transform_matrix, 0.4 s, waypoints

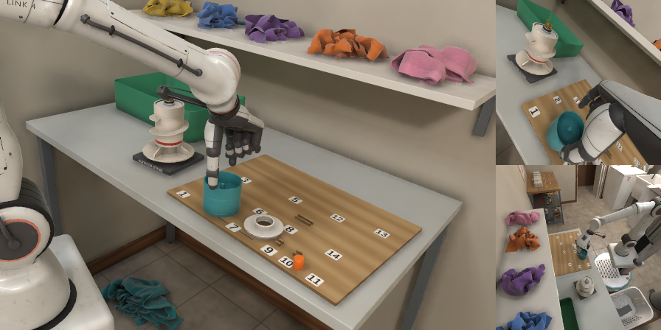R 518 78 112, 1 0 -100, 81 59 1, 69, tips 22 4 177, 22 128 178, 9 62 106, -14 57 94, -30 56 84. Base. Camera 19 -666 572, 54 71 -44, 82 -57 8
matrix: -0.589 0.808 0.006 0.518 0.808 0.589 0.000 0.078 -0.003 0.005 -1.000 0.112; gripper: 0.069; thumb: 0.022 0.004 0.177; index: 0.022 0.128 0.178; middle: 0.009 0.062 0.106; ring: -0.014 0.057 0.094; little: -0.030 0.056 0.084
base: 0.000 0.000 0.000

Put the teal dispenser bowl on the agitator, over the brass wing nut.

matrix: -0.588 0.809 0.007 0.513 0.809 0.588 -0.001 0.074 -0.005 0.005 -1.000 0.094; middle: 0.010 0.062 0.105; little: -0.030 0.056 0.083
